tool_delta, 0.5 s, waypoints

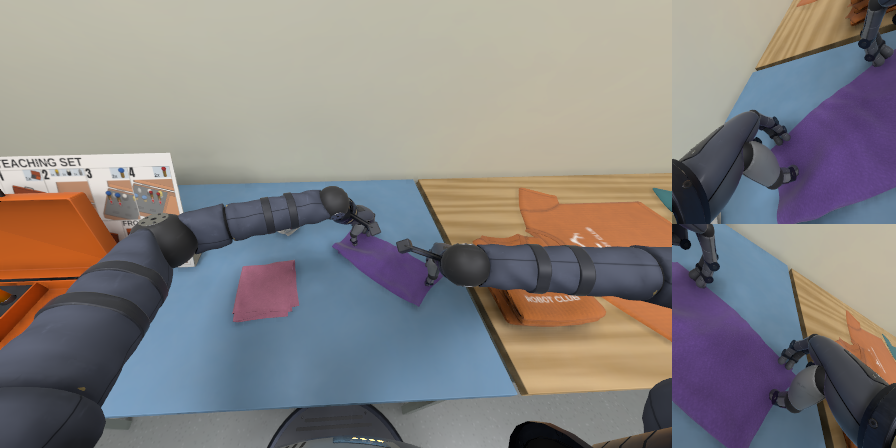R 246 512 317, 0 100 1, 42 -1 91, 40, tips 15 19 125, 24 75 125, 6 74 125, -10 40 66, -21 39 59. L 75 511 442, 1 100 1, -67 1 -74, 40, tips 15 -20 124, 24 -74 126, 6 -74 125, -10 -40 67, -21 -39 59. Base. Head -3 46. Camera 532, 0 72 70, 100 0 0

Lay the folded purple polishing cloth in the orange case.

R501500507501499501499t500500500i500501500m500500500r500500501l500500500 L500500508501501500501t500500500i500500500m500500500r500500500l500500500 B500500500
